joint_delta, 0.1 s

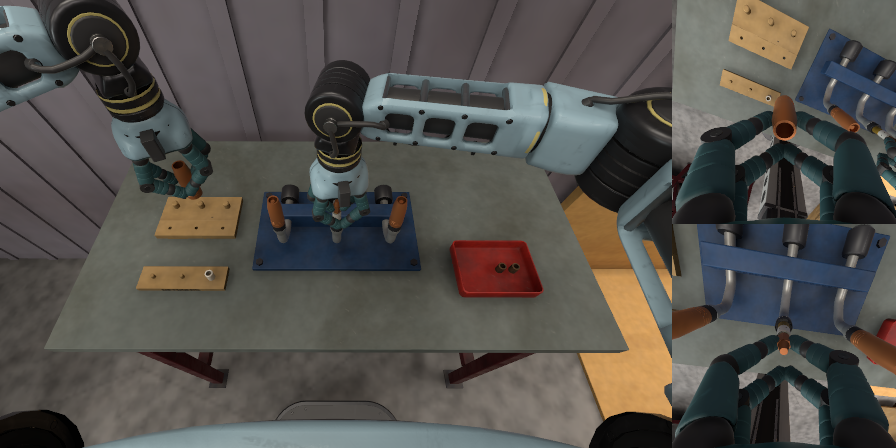R joints 87 18 -92 95 -93 88 -22, 438 -2 183, 0 0 -100, 16 -99 0, 5, tips 19 -11 130, 19 11 131, -19 6 128, -19 -4 128. L joints 98 59 -89 113 -84 95 -13, 438 228 264, 0 0 -100, 39 -92 0, 16, tips 18 16 130, 19 -16 130, -19 -5 126, -19 5 126. Torso joints 795. Base. Head 0 57. Camera 125 2 632, 55 0 -84, 0 -100 0

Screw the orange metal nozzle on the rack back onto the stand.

R494475508473497505888495t500522488i500466477m500474481r500528480 L500500500500500500500485t500471485i500543466m500528478r500471477 B500500500
